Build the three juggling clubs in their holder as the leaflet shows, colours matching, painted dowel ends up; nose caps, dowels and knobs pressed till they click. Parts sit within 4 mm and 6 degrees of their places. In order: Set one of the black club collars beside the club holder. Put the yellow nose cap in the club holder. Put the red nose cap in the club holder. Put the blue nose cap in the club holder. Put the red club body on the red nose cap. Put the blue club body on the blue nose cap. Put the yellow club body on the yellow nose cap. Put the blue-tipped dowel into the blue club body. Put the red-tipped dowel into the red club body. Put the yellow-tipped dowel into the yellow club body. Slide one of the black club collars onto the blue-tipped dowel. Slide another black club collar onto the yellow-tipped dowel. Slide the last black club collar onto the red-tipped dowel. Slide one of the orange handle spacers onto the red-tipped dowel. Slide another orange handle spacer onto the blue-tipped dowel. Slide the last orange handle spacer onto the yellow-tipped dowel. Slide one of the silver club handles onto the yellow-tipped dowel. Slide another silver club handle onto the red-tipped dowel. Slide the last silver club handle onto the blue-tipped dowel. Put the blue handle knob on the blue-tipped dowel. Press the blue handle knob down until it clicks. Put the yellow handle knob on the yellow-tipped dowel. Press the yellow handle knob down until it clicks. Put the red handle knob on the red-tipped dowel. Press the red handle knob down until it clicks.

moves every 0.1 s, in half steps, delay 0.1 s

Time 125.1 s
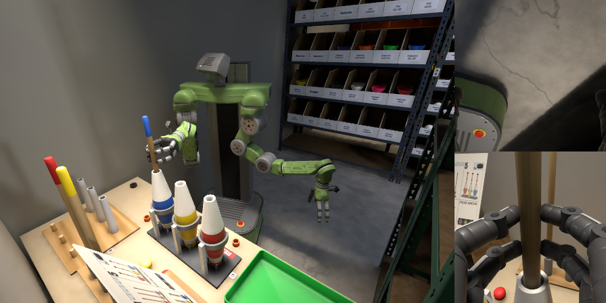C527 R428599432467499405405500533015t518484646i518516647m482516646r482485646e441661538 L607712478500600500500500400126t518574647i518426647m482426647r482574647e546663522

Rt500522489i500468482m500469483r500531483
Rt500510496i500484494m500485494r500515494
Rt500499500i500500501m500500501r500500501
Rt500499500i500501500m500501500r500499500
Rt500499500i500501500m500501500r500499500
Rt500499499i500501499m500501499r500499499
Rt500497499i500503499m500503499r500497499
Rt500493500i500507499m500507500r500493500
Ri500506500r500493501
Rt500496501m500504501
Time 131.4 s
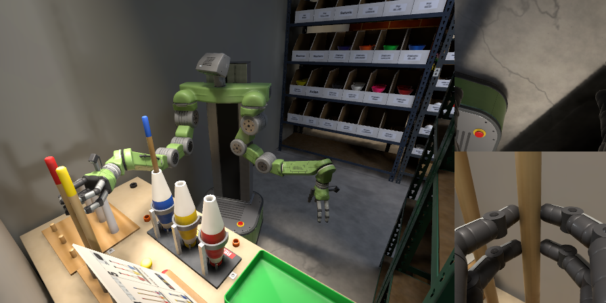C527 R391600369484500401401500516014t518485646i518515646m482515646r482485646e418635498 L607712478500600500500500400126t518574647i518426647m482426647r482574647e546663522

R500422504
R502406504500498500500i500486495
R511398508500494500500r500514495
R520400514500490500500m500487495
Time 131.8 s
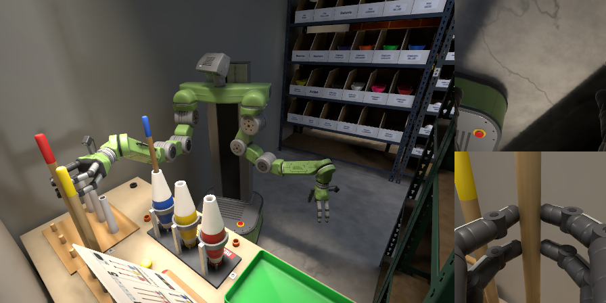C527 R392581369486500401401500514014t518485646i518515646m482515645r482486646e417622495 L607712478500600500500500400126t518574647i518426647m482426647r482574647e546663522

R537410522500482500500
R552418528500476500500
R562426532500472500500
R570430533500472500500
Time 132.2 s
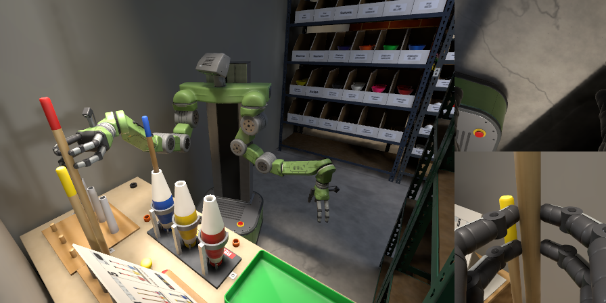C527 R403564374502500400400500498014t518485646i518515646m482515645r482486646e417612495 L607712478500600500500500400126t518574647i518426647m482426647r482574647e546663522

R573434531500478500500
R576436532500484500500
R578438531
R579440530e538476497
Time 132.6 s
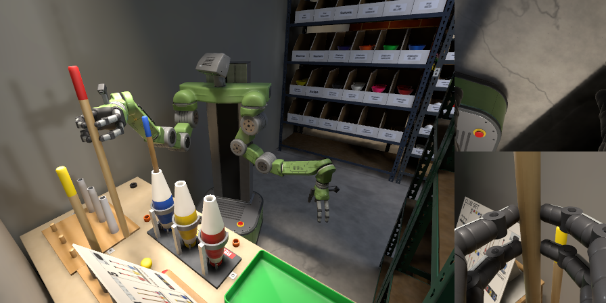C527 R420550381513500401401500487014t518485646i518515646m482515645r482486646e422605495 L607712478500600500500500400126t518574647i518426647m482426647r482574647e546663522

R582442527499502498500
R584442526499508498500
R587444522500510500500
R589444519500512500500
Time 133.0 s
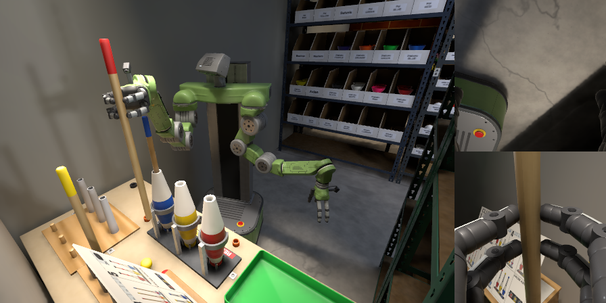C527 R438538385509500400400500491014t518485646i518515646m482515645r482486646e434599495 L607712478500600500500500400126t518574647i518426647m482426647r482574647e546663522

R588448515500514500500
R589450514500514500500
R591454513500516500500
R595460512500520500500
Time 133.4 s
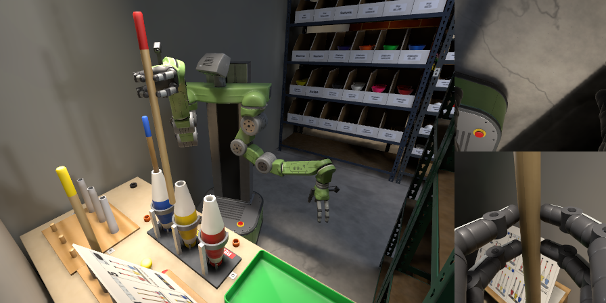C527 R460526388496500400400500504014t518485646i518515646m482515645r482486646e450588496 L607712478500600500500500400126t518574647i518426647m482426647r482574647e546663522

R593474512498520501500
R588490512498516501500
R571502510500512500500
R551508508500508500500
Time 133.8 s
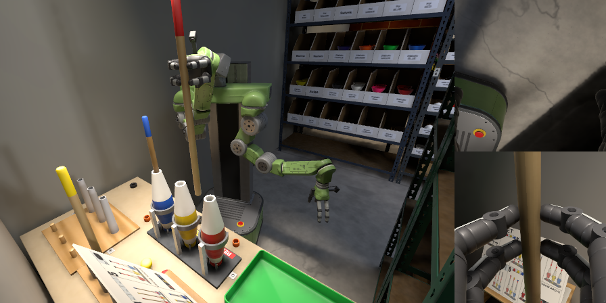C527 R477524389486500401401500514014t518485646i518515646m482515645r482486646e465581499 L607712478500600500500500400126t518574647i518426647m482426647r482574647e546663522

R526506507
hold
hold
hold
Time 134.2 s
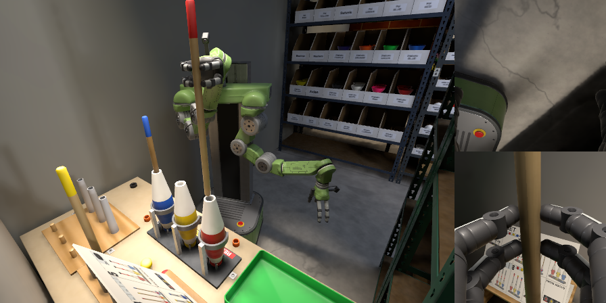C527 R480525390484500401401500516014t518485646i518515646m482515645r482486646e467581500 L607712478500600500500500400126t518574647i518426647m482426647r482574647e546663522

R499498503
R501498502499500498500
R500498500
R499498498499500498500
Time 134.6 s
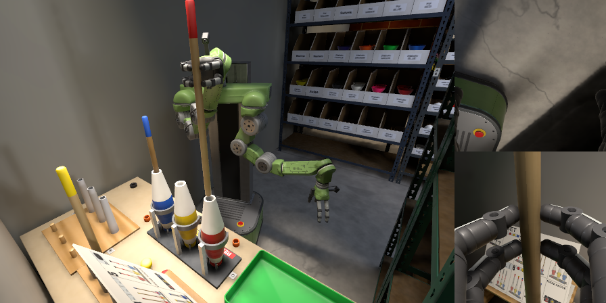C527 R480525389484500401401501516014t518485646i518515646m482515645r482486646e467581500 L607712478500600500500500400126t518574647i518426647m482426647r482574647e546663522

R498500501
R499506503
R497512504
R497526504
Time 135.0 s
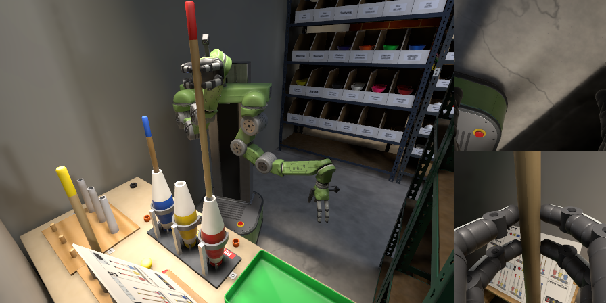C527 R480527389484500401401501516014t518485646i518515646m482515645r482486646e467583499 L607712478500600500500500400126t518574647i518426647m482426647r482574647e546663522

R497542504
R499564503
R499584503
R498596501
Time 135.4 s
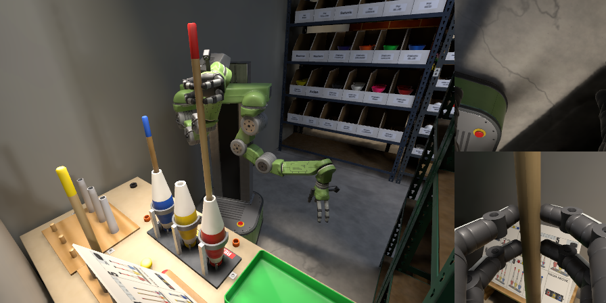C527 R480541389485500401401501515014t518485646i518515646m482515645r482486646e468597499 L607712478500600500500500400126t518574647i518426647m482426647r482574647e546663522

R498600501
R498602501
R499602503
R499602503
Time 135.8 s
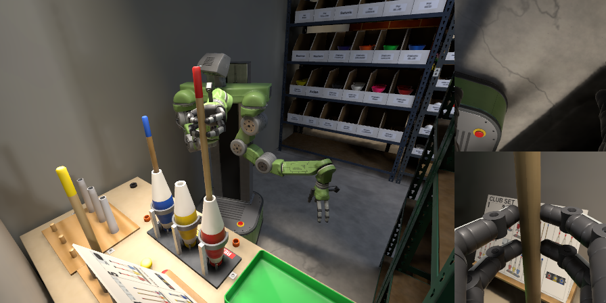C527 R480566389485500401401501515014t518485646i518515646m482515645r482486646e467618501 L607712478500600500500500400126t518574647i518426647m482426647r482574647e546663522

R499602503
R500600500
R498592501
R498580501
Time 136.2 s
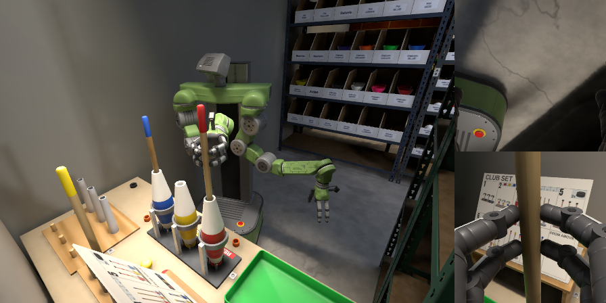C527 R480585389485500401401501515014t518485646i518515646m482515645r482486646e465634505 L607712478500600500500500400126t518574647i518426647m482426647r482574647e546663522

R499568503
R499552503
R499536503
R499520503
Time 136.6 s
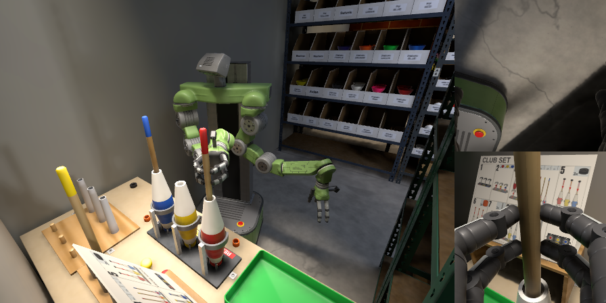C527 R480597389485500401401501515014t518485646i518515646m482515645r482486646e464642508 L607712478500600500500500400126t518574647i518426647m482426647r482574647e546663522

hold
R499498503
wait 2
R499500503t501516493i500477489m500478490r500523488
R499506503t501524487i500466480m500466481r500534479
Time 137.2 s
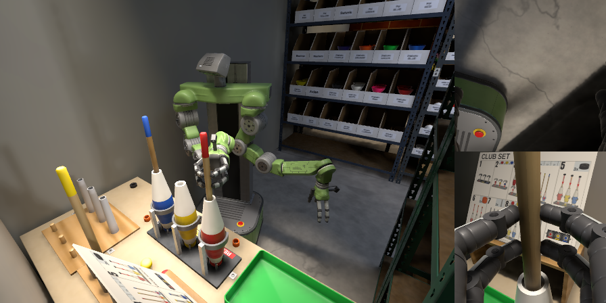C527 R480599389484500401401501516013t518485646i518515646m482515645r482486646e463643508 L607712478500600500500500400126t518574647i518426647m482426647r482574647e546663522

R499510503t500525486i500465479m500465480r500535478
R498516501t500524487i500466480m500466481
R498520501t500525487i500465479m500465480r500535479
R499522498i500464478m500464479r500536478
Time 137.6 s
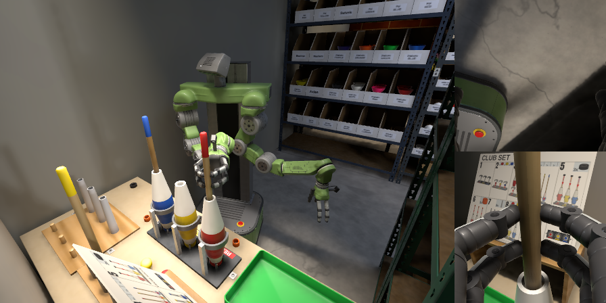C527 R480599390484499401401502515012t519486645i518514645m482515645r482487645e463644508 L607712479500600500500500400126t518574647i518426647m482426647r482574647e546663522

R500526496
R500528496
hold
Rr500535479
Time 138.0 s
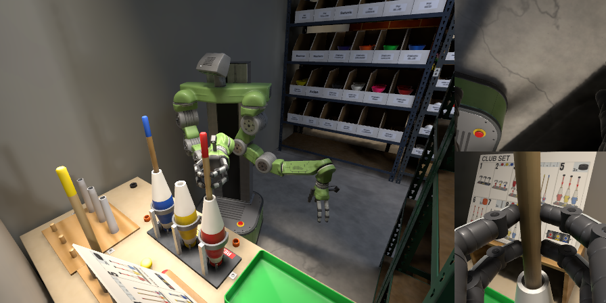C527 R480599390484498401401502515012t519486645i518514645m482515645r482487645e463645509 L607712479500600500500500400126t518574647i518426647m482426647r482574647e546664522

hold
hold
R497500499500500500500
hold
R498502501
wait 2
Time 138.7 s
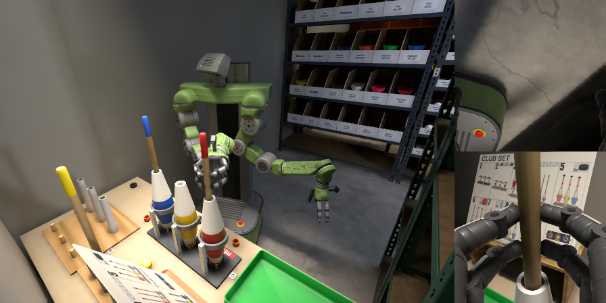C527 R480599389485498401401502515012t518486645i518514645m482515645r482487645e463645508 L607712478500600500500500400126t518574647i518426647m482426647r482574647e546664522

hold
hold
R499498503
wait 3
Rt500518491i500474487m500474487r500526487
Rt500505498i500492497m500492497r500508497
Rt500499500i500501500m500501500r500499500
Rt500499500i500501500m500501500r500499500
Rt500499500i500501500m500501500r500499500
Rt500498500i500502500m500501500r500499500
Rt500494500i500506500m500506500r500494500
Rt500493500i500507500m500507500r500492500
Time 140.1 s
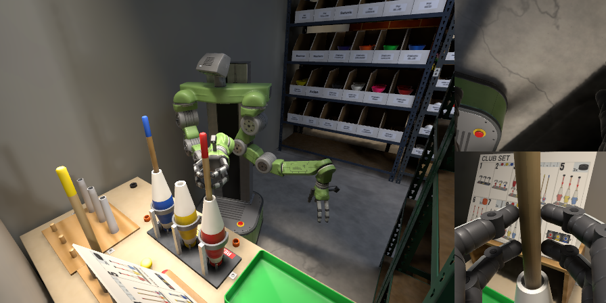C527 R480599390484498401401502515019t518483646i518518646m482518646r482484646e463645508 L607712478500600500500500400126t518574647i518426647m482426647r482574647e546663522

Ri500505500m500505500
Rm500502501r500496501
R501502511502500499500t500497501i500503501m500503501r500497501
R507514541504500500500
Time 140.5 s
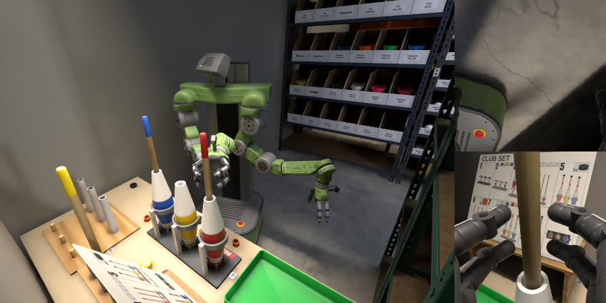C527 R480599390484498401401502516031t518476646i518523646m482524646r482476646e463645509 L607712478500600500500500400126t518574647i518426647m482426647r482574647e546663522

R506512566i500502500r500498500
R488474557504492500500
R463432534506484499500t500498500i500503500m500503500r500497500
R449410509508478498500t500496500i500505500m500504500r500496500
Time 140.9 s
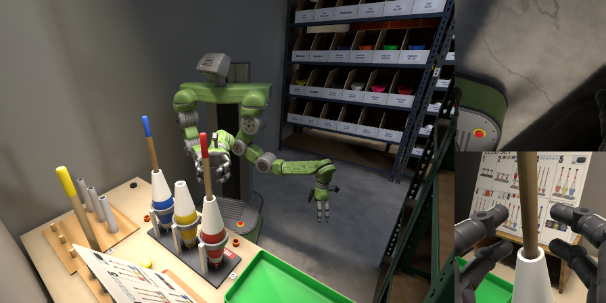C527 R479597400489502401401501511035t518474647i518525646m482526647r482474647e460646514 L607712478499600500500500400126t518574647i518426647m482426647r482574647e546663522

R443406492511476499500i500504500
R439402485509476500500
R438406482507478501500
R433408482507478501500
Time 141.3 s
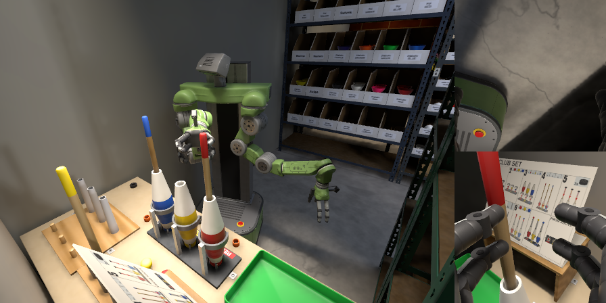C527 R468577398506508400400501495043t518470647i518530647m482529647r482470647e451630505 L607712478500600500500500400126t518574647i518426647m482426647r482574647e546663522

R428416480506478499500
R419424475504482500500
R411436472503486501500
R402454472502490499500
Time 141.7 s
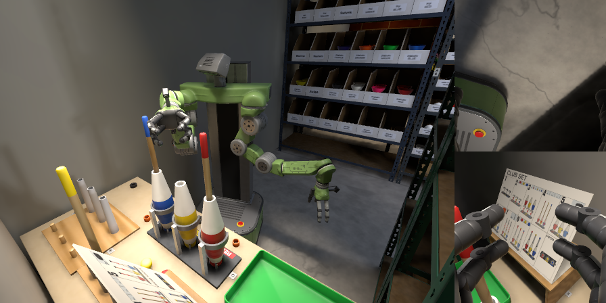C527 R452561392519513403402501481044t518470647i518530647m482530647r482470647e437612499 L607712478500600500500500400126t518574647i518426647m482426647r482574647e546663522

R397478472
R398504470497500499500
R405528469
R419556466496498500500
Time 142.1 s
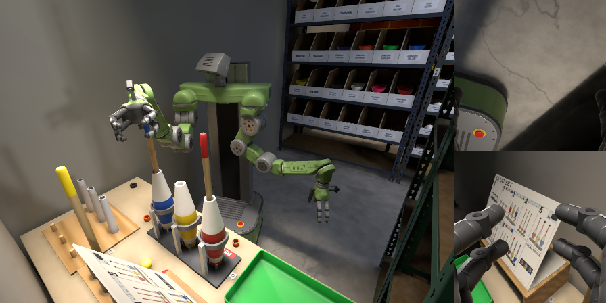C527 R431558385522513403403501478044t518470647i518530647m482530647r482470647e424608496 L607712478500600500500500400126t518574647i518426647m482426647r482574647e546663522

R437576466496496500500
R450590466496498500500
R458594469495502498500
R463596469495506498500
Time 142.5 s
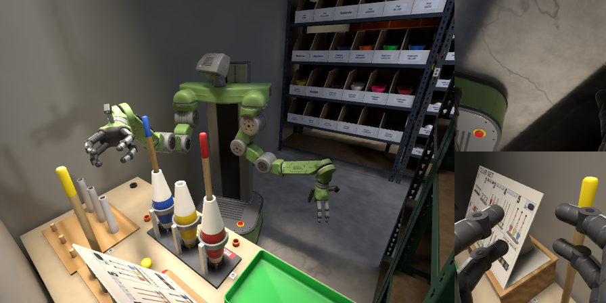C527 R418575377524510403403501476044t518470647i518530647m482530647r482470647e418619496 L607712478500600500500500400126t518574647i518426647m482426647r482574647e546663522

R463594469493508499500
R462594472491512500500
R463586474491516500500
R469574477493516499500
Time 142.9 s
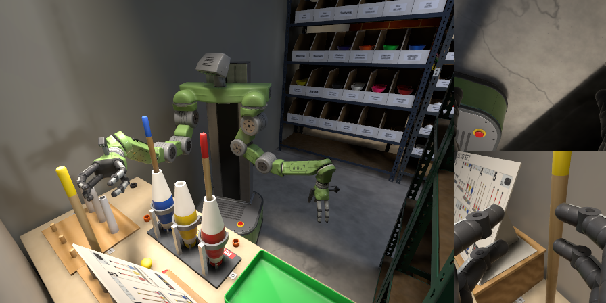C527 R409596370517505402401500483044t518470647i518530647m482530647r482470647e417632497 L607712478500600500500500400126t518574647i518426647m482426647r482574647e546663522

R477554485495512498500
R486528494497508499500
R496506500
hold
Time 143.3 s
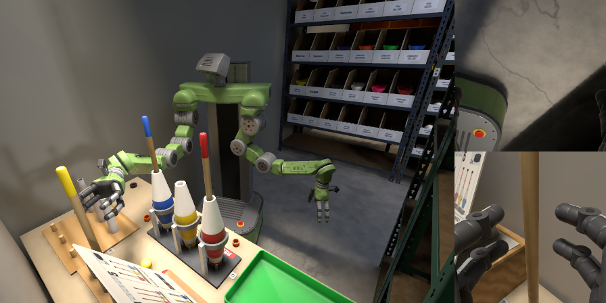C527 R405606367509502400400500491044t518470647i518530647m482530647r482470647e418636497 L607712478500600500500500400126t518574647i518426647m482426647r482574647e546663522

hold
R501492484498498501500t500502500i500499500m500499500r500501500
R502486468t500503500i500497500m500497500r500503500
R504482462497500499500t500504499i500496499m500495499r500505499
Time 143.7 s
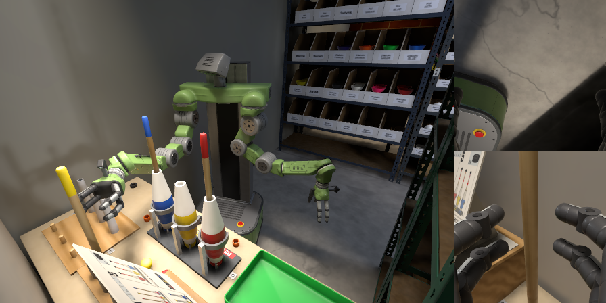C527 R405605364510502401401500490042t518471647i518529647m482529647r482471647e417633495 L607712478500600500500500400126t518574647i518426647m482426647r482574647e546663522

R506484466497500499500t500506498i500492498m500491498r500508498
R504486476t500501500i500500501m500499500r500501500
R501488484t500503500i500496500m500496500r500504500
Rt500500501i500500501m500500501r500500501
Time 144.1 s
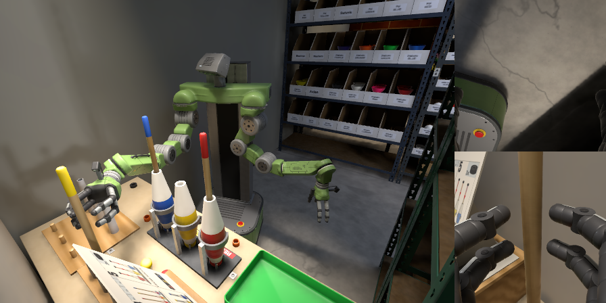C527 R406602357510501401401500490034t518475646i518525646m482524646r482476646e417626490 L607712478500600500500500400126t518574647i518426647m482426647r482574647e546664522

R499496498t500506500i500494500m500494500r500506500
Rt500511500i500489500m500490500r500510500
R499498503498500501500t500503499i500496499m500496499r500504499
Rt500501500i500499500m500499500r500500501
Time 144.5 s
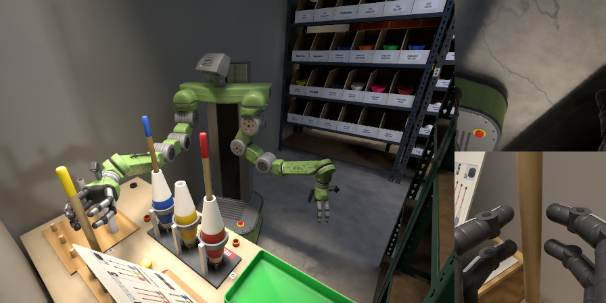C527 R406602356510500401401500490019t518483646i518518646m482517646r482483646e417626490 L607712478500600500500500400126t518574647i518426647m482426647r482574647e546663522

R499498503t500499500i500497500r500503500
Rt500499501m500501501
Rr500505500
Rt500502499i500498499m500498499r500502499
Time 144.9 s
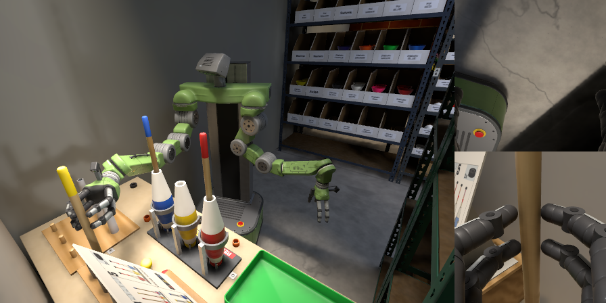C527 R406602356510500401401500490019t518481647i518516647m482518647r482484647e417626490 L607712478500600500500500400126t518574647i518426647m482426647r482574647e546663522

Rt500506498i500493497m500492497r500507497
Rt500507498i500491497m500491497r500509497
Ri500492497r500509497
Rt500504499
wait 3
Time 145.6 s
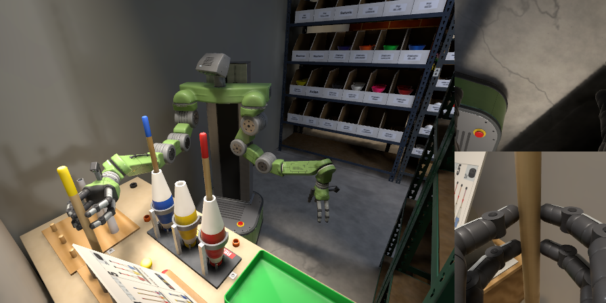C527 R406602356510500401401500490015t518484646i518515646m482516646r482485646e417626490 L607712478500600500500500400126t518574647i518426647m482426647r482574647e546663522

R499472503499500498500
R500444504t500507497i500488495m500489496r500513495
R498416505500500500500t500508497i500487495m500488496
R499404507r500514495
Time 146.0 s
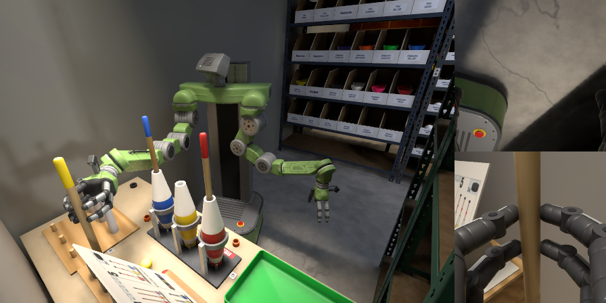C527 R406592356510500401401500490014t518485646i518515646m482515646r482485646e417619489 L607712478500600500500500400126t518574647i518426647m482426647r482574647e546663522

R508398521500496500500r500513494
R518402536500492500500
R525410550500490500500m500488495
R533418562500488500500e501486515
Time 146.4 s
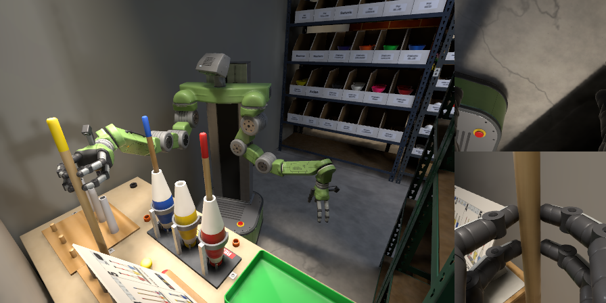C527 R410571363515500401401500485014t518485646i518515646m482515646r482485646e417608490 L607712478500600500500500400126t518574647i518426647m482426647r482574647e546663522

R540424567500490500500
R542426568500492500500
R546426567
R550428567502500499500
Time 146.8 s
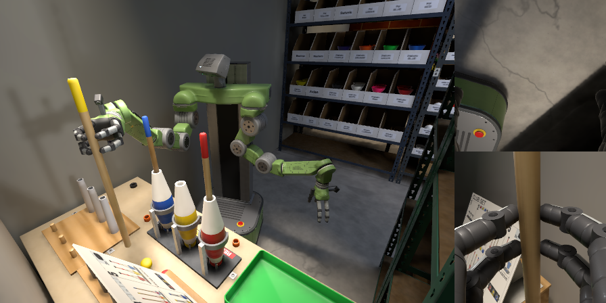C527 R419555377520500402402500480014t518485646i518515646m482515645r482485646e420606495 L607712478500600500500500400126t518574647i518426647m482426647r482574647e546664522

R553430568502506499500
R554430565500510500500
R557428561500510500500e540476509 Le500498500
R558430559500508500500
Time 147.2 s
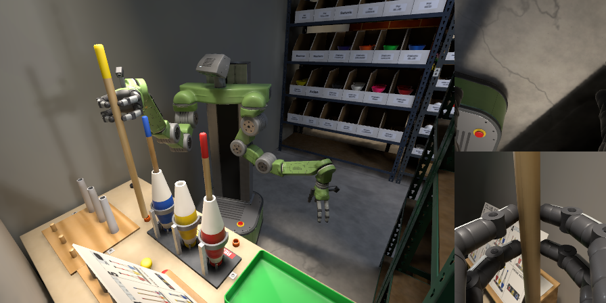C527 R431540391514500401401501486014t518485646i518515646m482515645r482485646e428602498 L607712478500600500500500400126t518574647i518426647m482426647r482574647e546664522

R559430558
R560434560500504500500
R563446560
R562462559
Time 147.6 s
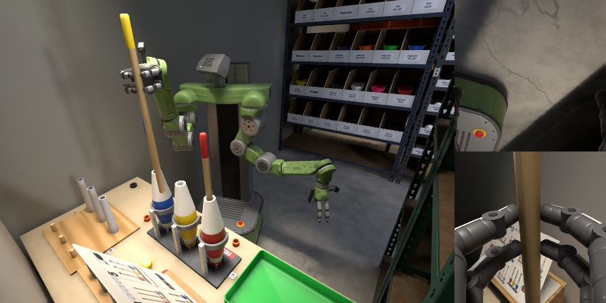C527 R447525405511500401401501489014t518485646i518515646m482515645r482485646e437595501 L607712478500600500500500400126t518574647i518426647m482426647r482574647e546664522

R551486551
R537504540500502500500
R520506522
hold
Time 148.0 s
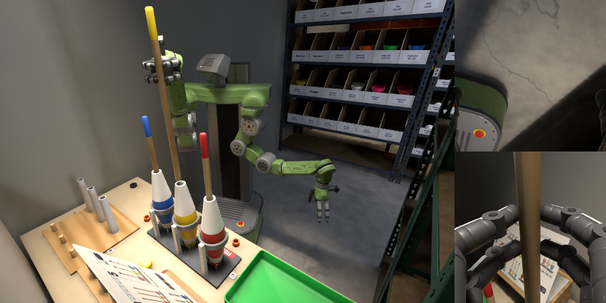C527 R454525411510499401401500490014t518485646i518515646m482515645r482485646e443596504 L607712478500600500500500400126t518574647i518426647m482426647r482574647e546664522

R499498503
hold
hold
R498498501
R499500498
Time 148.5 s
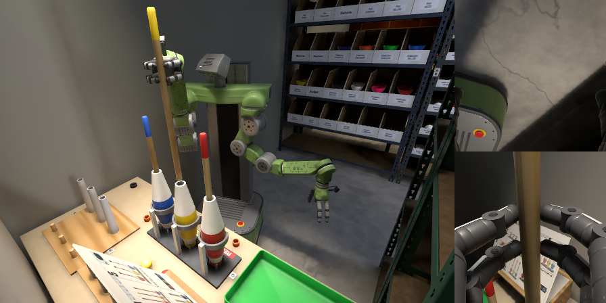C527 R454525411510500401401500490014t518485646i518515646m482515645r482485646e443596504 L607712478500600500500500400126t518574647i518426647m482426647r482574647e546664522

hold
R499502503
R500508504
R499518503
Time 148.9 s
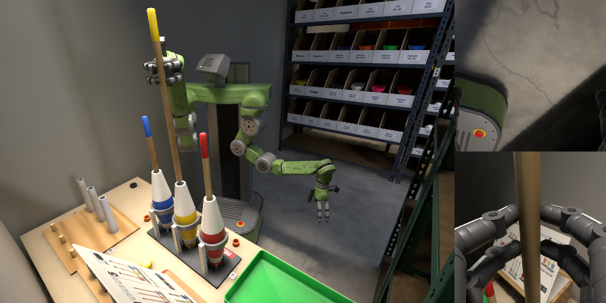C527 R454527410510500401401500490014t518485646i518515646m482515645r482485646e444597504 L607712478500600500500500400126t518574647i518426647m482426647r482574647e546664522

R499534503
R497554504
R497574504
R498590501
